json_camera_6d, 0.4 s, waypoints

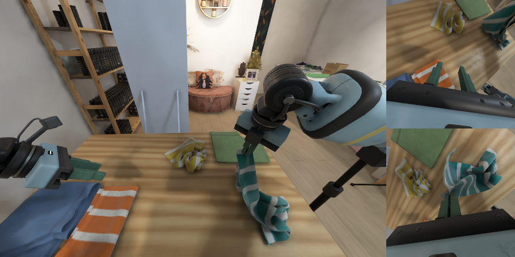R 165 68 394, -4 69 72, 74 50 -44, 3. L -264 117 354, 50 41 76, 71 30 -63, 40. Base. Head -3 34. Camera 807, 0 -82 -57
{"right": {"position": [0.165, 0.068, 0.394], "rotation": [0.668, -0.518, 0.534, 0.743, 0.501, -0.444], "gripper": 0.003}, "left": {"position": [-0.264, 0.117, 0.354], "rotation": [0.489, -0.861, 0.140, 0.713, 0.302, -0.632], "gripper": 0.040}, "base": [0.000, 0.000, 0.000], "head": [-0.051, 0.602]}

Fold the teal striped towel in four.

{"right": {"position": [0.142, 0.028, 0.364], "rotation": [0.466, -0.665, 0.583, 0.883, 0.390, -0.260], "gripper": 0.000}, "left": {"position": [-0.261, 0.108, 0.352], "rotation": [0.490, -0.869, 0.064, 0.669, 0.328, -0.667], "gripper": 0.040}, "base": [0.000, 0.000, 0.000], "head": [-0.051, 0.602]}
